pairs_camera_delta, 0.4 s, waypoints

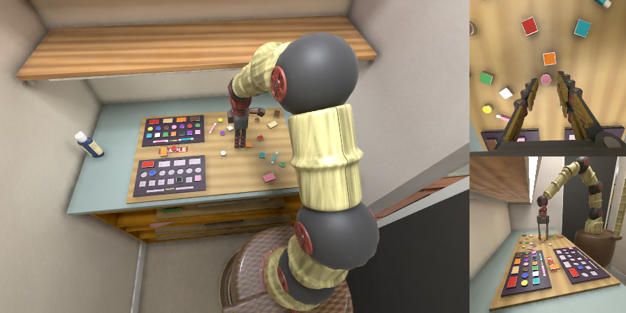R 19 -73 908, -1 54 84, 10 84 -54, 38. Camera 777, 0 -54 -84

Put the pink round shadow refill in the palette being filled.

position x=+1 y=+0 z=+1 rotation rx=+0.4 ry=+0.1 rz=+0.3 grip=+1
